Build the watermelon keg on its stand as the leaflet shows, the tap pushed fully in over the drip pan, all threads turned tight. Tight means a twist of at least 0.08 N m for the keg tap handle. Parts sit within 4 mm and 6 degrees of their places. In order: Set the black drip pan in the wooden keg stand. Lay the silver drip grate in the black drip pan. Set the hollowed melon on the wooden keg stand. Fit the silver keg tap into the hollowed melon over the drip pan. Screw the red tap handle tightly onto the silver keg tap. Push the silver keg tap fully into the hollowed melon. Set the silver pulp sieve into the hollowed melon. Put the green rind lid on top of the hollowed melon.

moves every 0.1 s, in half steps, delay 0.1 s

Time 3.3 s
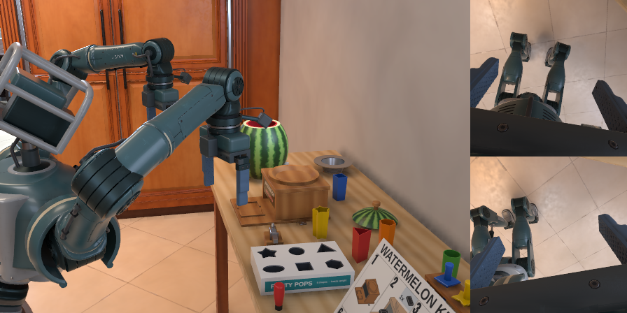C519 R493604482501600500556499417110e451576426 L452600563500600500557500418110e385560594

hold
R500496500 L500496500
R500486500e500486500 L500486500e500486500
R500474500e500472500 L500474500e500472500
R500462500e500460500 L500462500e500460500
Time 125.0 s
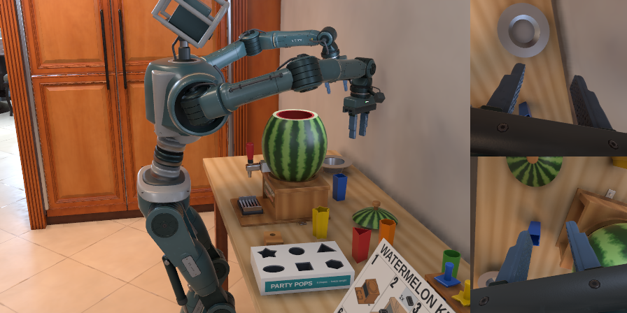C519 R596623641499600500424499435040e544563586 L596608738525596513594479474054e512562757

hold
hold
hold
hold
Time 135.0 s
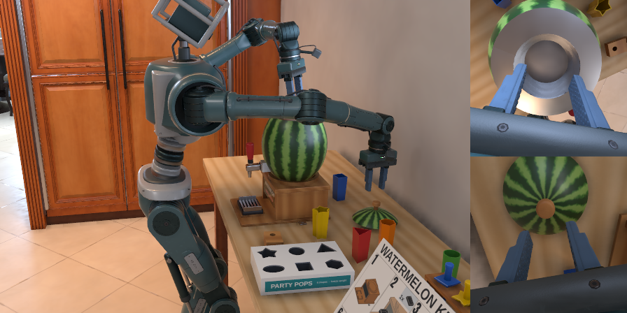C519 R610664629499600500406499465040e550588592 L547598652516598492451501413051e518550728

R506550480
R504542492
R500538498
R500534500
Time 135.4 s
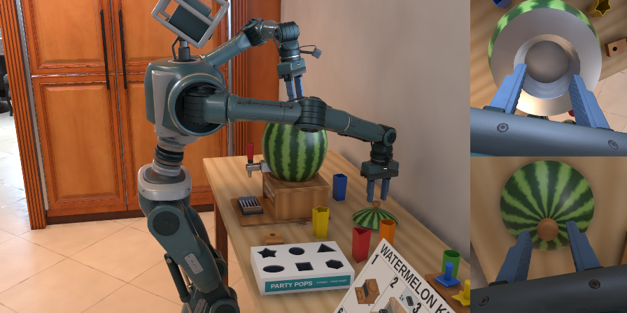C519 R611673626499600500406499465040e550594592 L547598651516598492451501413051e518550728

R500522500
R500508500
hold
R500500500500500500497
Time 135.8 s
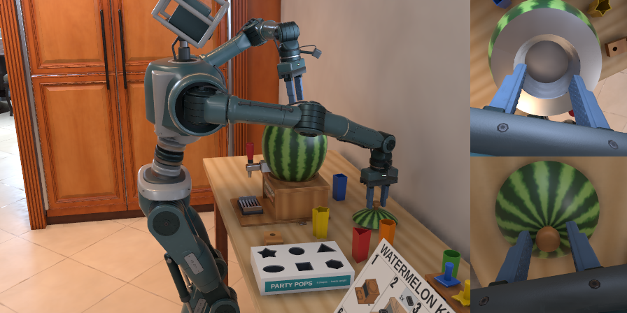C519 R611678626499600500406499465040e550597594 L547598652516598492451501413051e518550728

R500500500500500500496
R500500500
R500500500500500500497
hold
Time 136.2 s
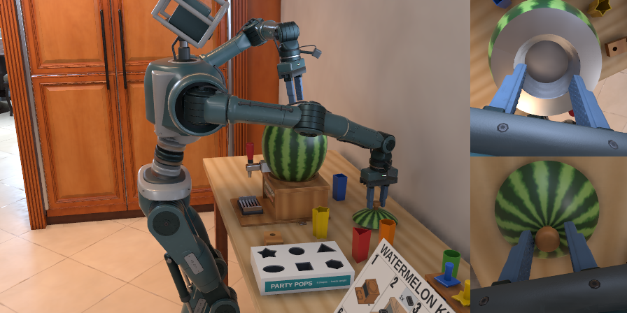C519 R611678626499600500406499465036e550597594 L547598652516598492451501413051e518550728

R500500500500500500497
hold
R500500500500500500497
hold
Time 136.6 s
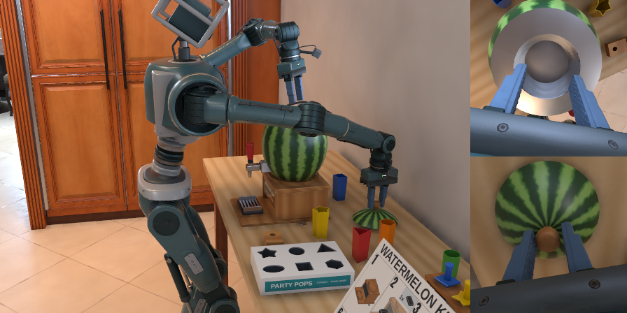C519 R611678626499600500406499465030e550597594 L547598652516598492451501413051e518550728

R500500500500500500497
hold
R500500500500500500497
hold
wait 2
